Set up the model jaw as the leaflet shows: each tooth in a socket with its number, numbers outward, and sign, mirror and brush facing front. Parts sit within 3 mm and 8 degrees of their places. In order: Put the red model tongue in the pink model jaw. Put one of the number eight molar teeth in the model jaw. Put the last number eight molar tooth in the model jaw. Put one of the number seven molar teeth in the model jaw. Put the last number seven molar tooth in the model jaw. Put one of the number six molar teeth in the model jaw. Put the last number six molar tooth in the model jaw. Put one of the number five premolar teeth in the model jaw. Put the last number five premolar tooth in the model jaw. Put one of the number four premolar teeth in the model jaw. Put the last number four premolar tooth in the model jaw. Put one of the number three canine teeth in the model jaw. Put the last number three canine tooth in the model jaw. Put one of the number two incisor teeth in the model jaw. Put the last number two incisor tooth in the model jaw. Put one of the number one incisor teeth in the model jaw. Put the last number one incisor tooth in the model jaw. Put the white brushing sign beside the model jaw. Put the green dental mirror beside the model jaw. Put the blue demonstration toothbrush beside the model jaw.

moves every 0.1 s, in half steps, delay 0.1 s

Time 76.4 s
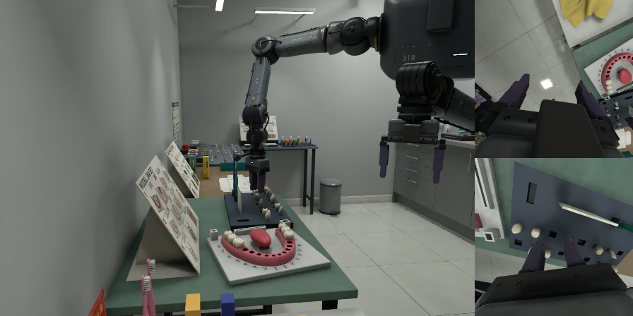C510 R519586556500600500438500579037e529447584 L597542425500600500414500551094e675517458

R517508576500464500500
R517508574500464500500
R515508575500464500500
R515506575500464500500
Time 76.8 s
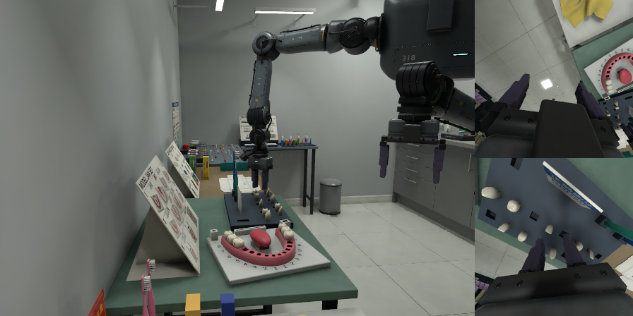C510 R523588573500600500419500558037e530444585 L597542425500600500414500551094e675517458

R515506575500464500500
R517508574500466500500
R515510576500466500500
R517508576500464500500
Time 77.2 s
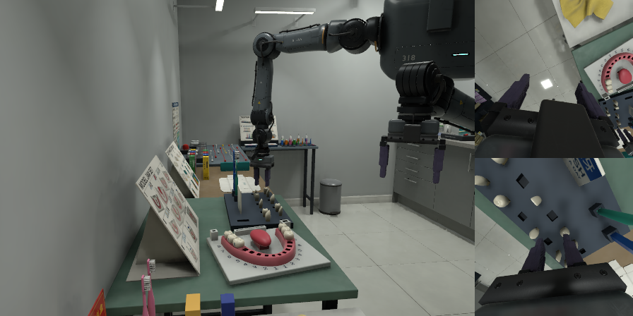C510 R527590590500600500406500534037e530444586 L597542425500600500414500551094e675517458

R515506576500464502500
R515508576500464500500
R517510574500464500500
R516512572500466500500
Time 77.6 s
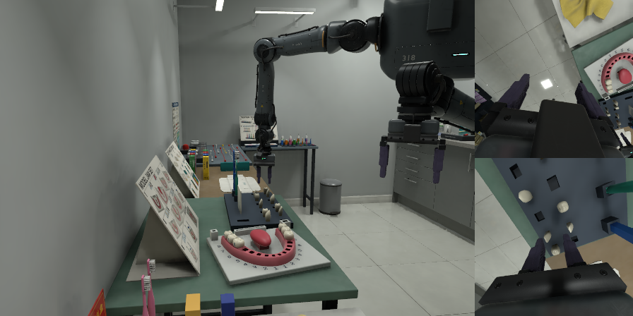C510 R530592607500600500400500506037e531449587 L597542425500600500414500550094e675517458

R514522560500472500500
R510526545500478500500
R507518523
R502506508500498502500
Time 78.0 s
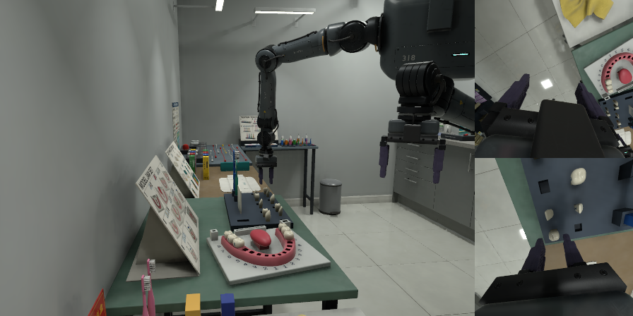C510 R533596617501600500401501489037e533456588 L597542425500600500414500551094e675517458

R498500500
R500500500500500500500
hold
R500502498
R498520498
R498540498
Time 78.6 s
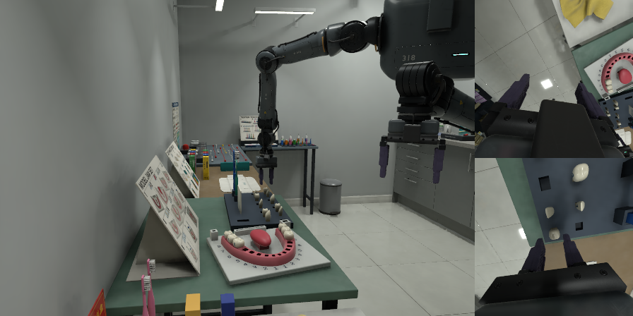C510 R533597617500600500401500489037e533458588 L597542425500600500414500551094e675517458

R500542498
R498530500500500500463
R498516500
R500506500
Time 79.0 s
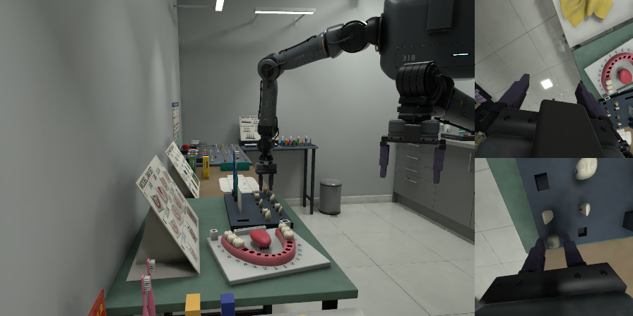C510 R532605617500600500401500489037e535465588 L597542425500600500414500550094e675517458

R500502500
hold
hold
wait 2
R500468500
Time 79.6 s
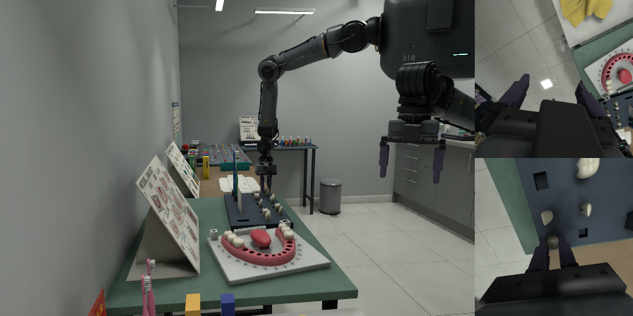C510 R532605617500600500401500489022e535465588 L597542425500600500414500551094e675517458

R500436498502502500500
R497426486500512500500
R499434467498522500500
R500450447500530498500
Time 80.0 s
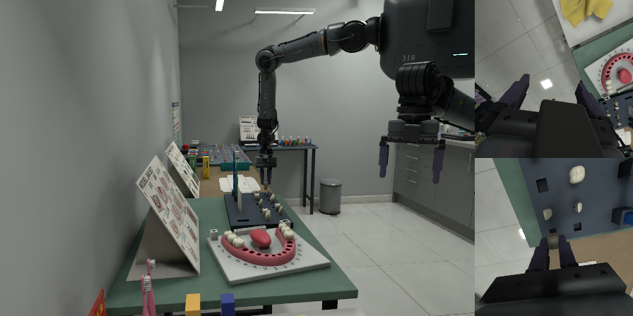C510 R532592615500600500400500495022e532449588 L597542425500600500414500551094e675517458

R498468429500534498500
R498482420500536500500
R498488418500536500500
R496494419500536500500
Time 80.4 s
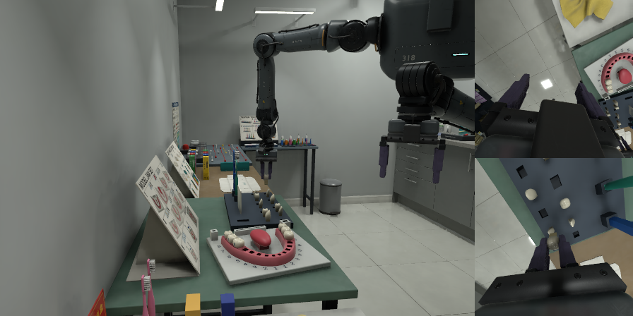C510 R532585599500600500402500522022e530440586 L597542425500600500414500551094e675517458

R496496419500536500500
R497498416500536500500
R497496416500534500500
R497496416500534500500
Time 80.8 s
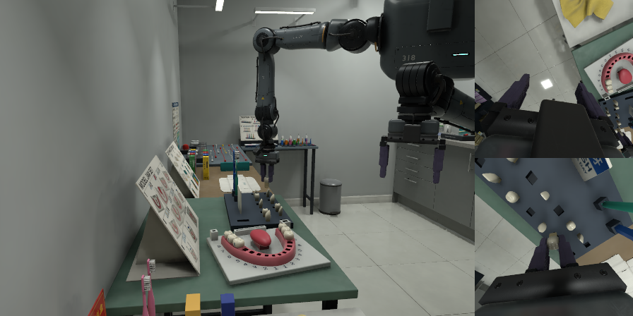C510 R531585580500600500412500548022e530439585 L597542425500600500414500551094e675517458

R496496419500536500500
R498498418500536500500
R498498418500536500500
R497496416500534500500
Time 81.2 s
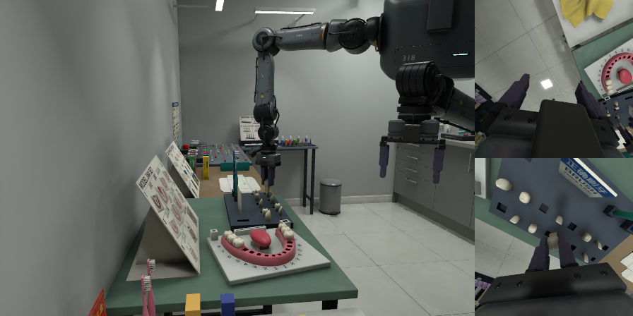C510 R530584562500600500429500570022e529442584 L597542425500600500414500551094e675517458

R496496419500534500500
R498498418500536500500
R498498418500536500500
R498496418500536500500
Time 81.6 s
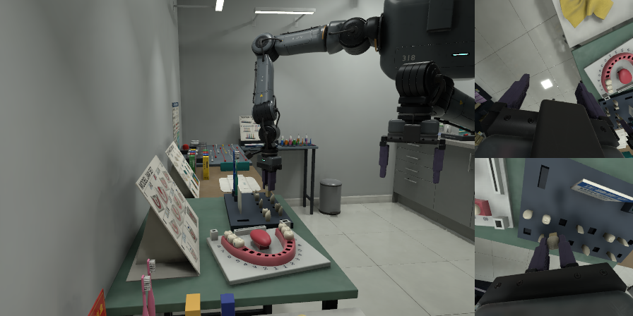C510 R530583544500600500451500587022e528449582 L597542425500600500414500551094e675517458

R495496417500536500500
R493498417500534500500
R493498417500534500500e492544465
R492496418500536500500
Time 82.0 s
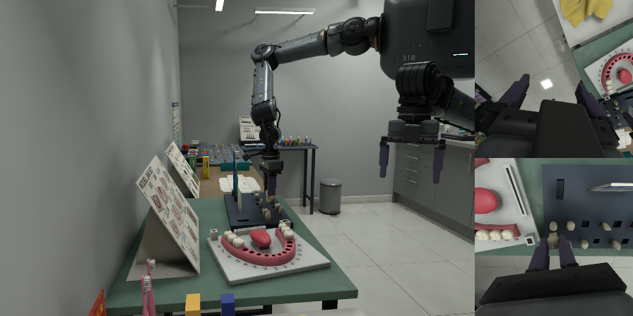C510 R528582525500600500476500597022e527460576 L597542425500600500414500551094e675517458

R485496417500536500500
R482498422500536500500
R480496422500536502500
R476496421500534502500
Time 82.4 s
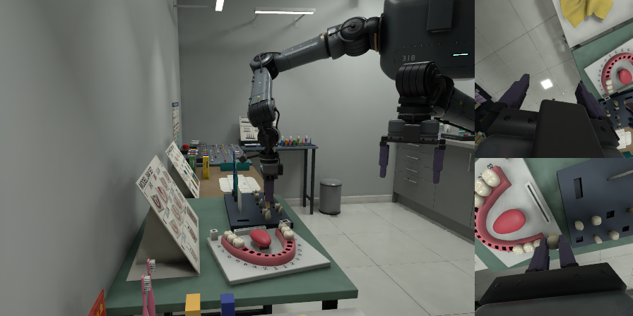C510 R525581507500600500504500600022e526469566 L597542425500600500414500551094e675517458

R474498422500534500500
R470498423500536500500
R467496426500536500500
R467496426500534500500
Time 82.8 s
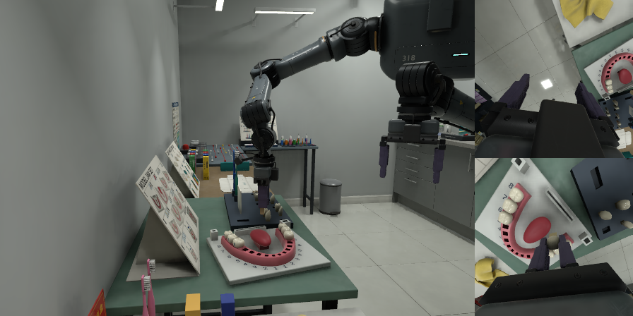C510 R519581490500600500532500595022e527478552 L597542425500600500414500551094e675517458

R467498426500534502500
R465498426500536502500
R465502426500536500500
R466512430500534500500
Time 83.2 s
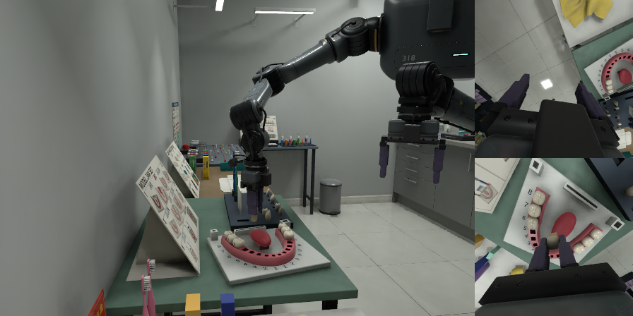C510 R511580473500600500556500583022e529483535 L597542425500600500414500550094e675517458

R471522437500530502500
R483534461500522502500
R492542483500512502500
R495542497
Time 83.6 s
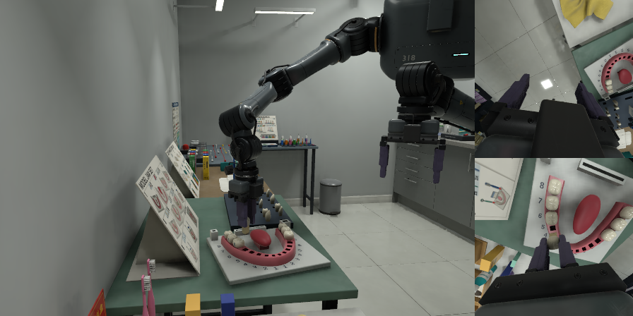C510 R505586462500600501572499570022e534486521 L597542425500600500414500550094e675517458

R498534498498500500500
R500528500498500500500
R500522502
R500512500
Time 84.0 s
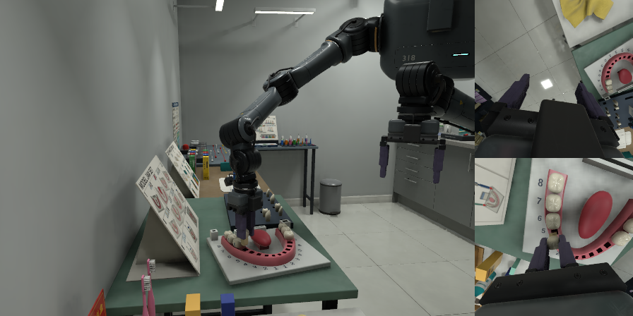C510 R505594462500600500572500569022e536489518 L597542425500600500414500551094e675517458

hold
hold
hold
R502506500
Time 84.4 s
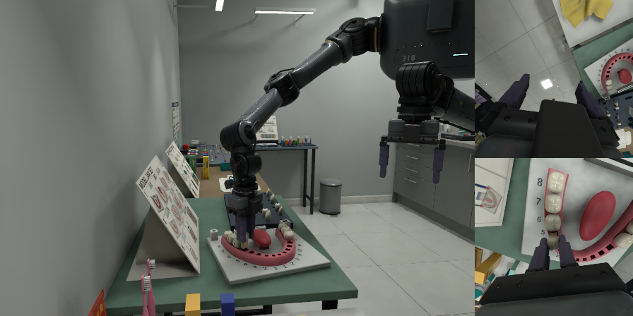C510 R505595462499600500572500569022e537489518 L597542425500600500414500551094e675517458

R504512501
R504518501
R500524500
R500528500
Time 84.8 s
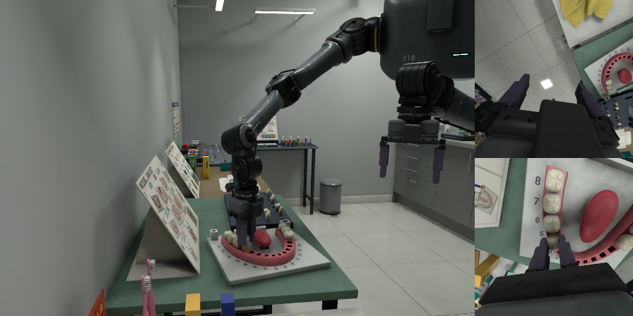C510 R506599462500600500572500569022e539490515 L597542425500600500414500551094e675517458

R500526500
R500516500
hold
hold
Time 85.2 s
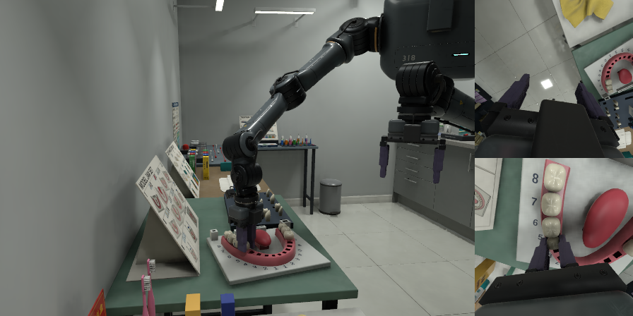C510 R506602462500600500572500569022e541492512 L597542425500600500414500551094e675517458

hold
R500502500500500500514
R500502500500500500513
hold
hold
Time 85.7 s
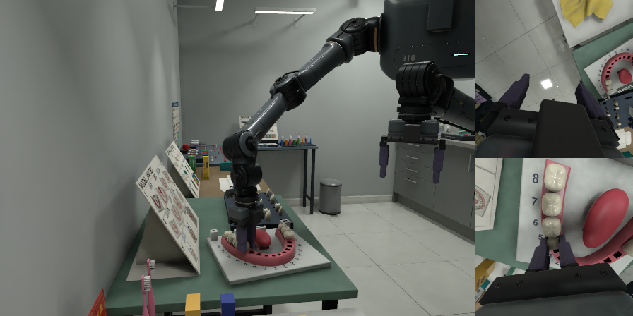C510 R506602462500600500572500569032e541492512 L597542425500600500414500551094e675517458

hold
hold
hold
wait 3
R500470500
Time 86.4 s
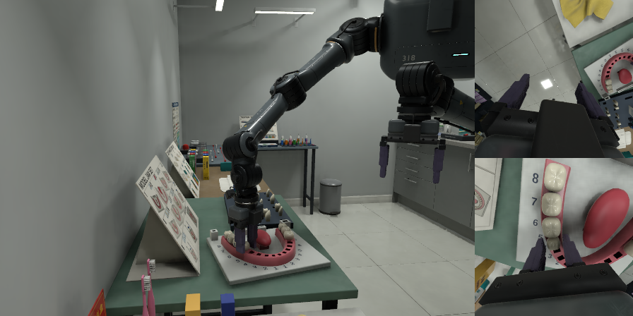C510 R506602462500600500572500569035e541492512 L597542425500600500414500551094e675517458

R500440500500498500500
R500432508500490500500
R506440517500480500500
R508456527500470500500
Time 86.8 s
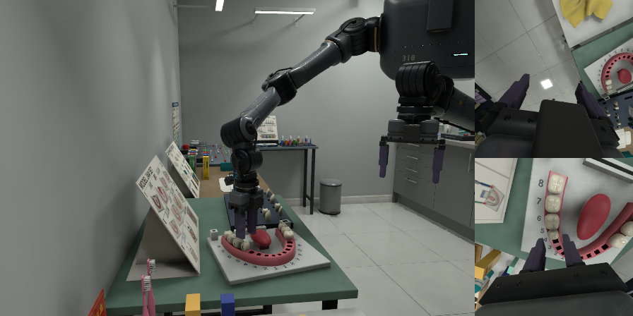C510 R506589463499600500567501575035e533487524 L597542425500600500414500551094e675517458

R508472535502464498500
R511486539502464498500e481478541
R511492539500464500500
R511496541500464500500
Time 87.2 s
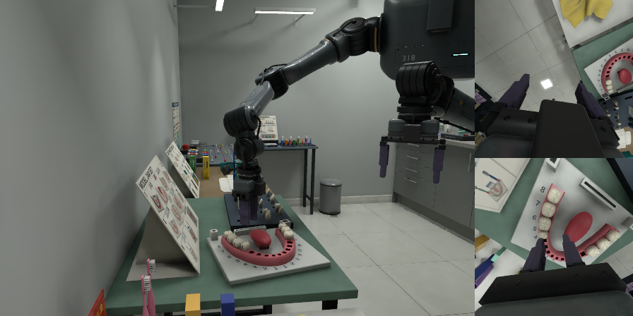C510 R508584472499600500543500590035e529482534 L597542425500600500414500551094e675517458

R512500542500464498500
R509502541500464498500
R509504541500464500500
R511506541500464500500
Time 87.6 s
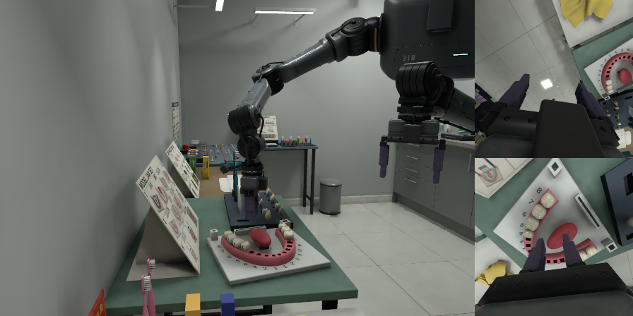C510 R511585481499600500516500599035e527480543 L597542425500600500414500551094e675517458

R512506542500462500500
R509504541500464500500
R509506541500464500500
R511506541500464500500
